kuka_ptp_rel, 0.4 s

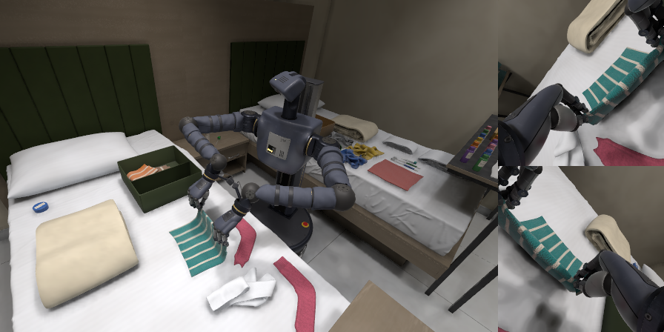R joints 92 34 -98 110 51 -84 85, 552 -113 689, -1 -9 -100, 99 -11 0, 0, tips 16 41 125, 22 54 127, 2 50 126, -13 47 122, -28 49 109. L joints 90 34 -95 96 61 -59 42, 614 87 695, 4 9 -100, -89 45 0, 0, tips 16 -41 125, 23 -55 127, 5 -53 125, -13 -47 121, -28 -49 109. Torso joints 416. Base. Camera 1055 478 1437, -68 -47 -56, -60 79 7

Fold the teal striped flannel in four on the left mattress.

R: PTP_REL {A1 -0.90, A2 -0.29, A3 0.31, A4 -3.98, A5 1.48, A6 1.45, A7 -2.26}
L: PTP_REL {A1 -0.89, A2 -3.26, A3 -0.13, A4 -5.39, A5 1.50, A6 0.20, A7 -2.31}
